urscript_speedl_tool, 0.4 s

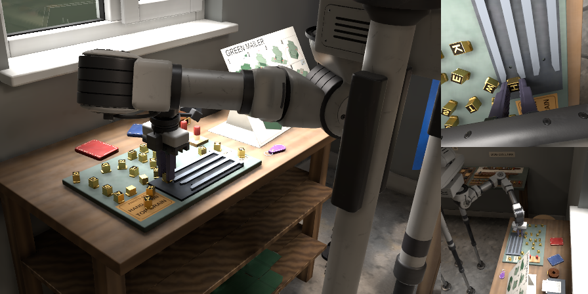R -114 572 1025, 0 100 0, 76 0 -65, 17. Base. Camera 618, 1 44 90, 100 -3 0

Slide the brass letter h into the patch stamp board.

speedl(in_tool([0.056, 0.000, -0.002, 0.00, 0.00, 0.00]), a=5)
rq_move(254)
set_base([0.000, 0.000, 0.000])
